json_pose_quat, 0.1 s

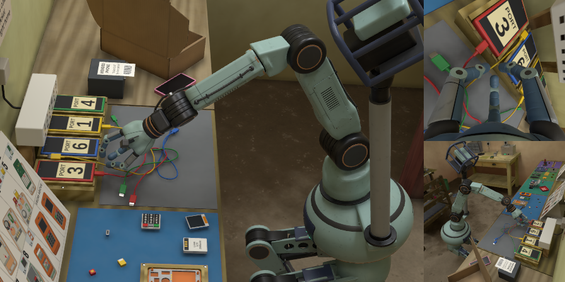R 657 111 63, 70 -5 -71, 29 -89 35, 19, tips 0 -18 147, 15 9 146, -15 9 146. Base. Camera 556 1529 1227, -9 -79 -61, -99 5 9
{"arm": {"position": [0.657, 0.111, 0.063], "rotation": [0.111, 0.901, 0.205, 0.365], "gripper": 0.019, "thumb": [0.000, -0.018, 0.147], "index": [0.015, 0.009, 0.146], "middle": [-0.015, 0.009, 0.146]}, "base": [0.000, 0.000, 0.000]}

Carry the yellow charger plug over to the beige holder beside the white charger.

{"arm": {"position": [0.657, 0.112, 0.056], "rotation": [0.113, 0.902, 0.201, 0.364], "index": [0.016, 0.009, 0.147]}}
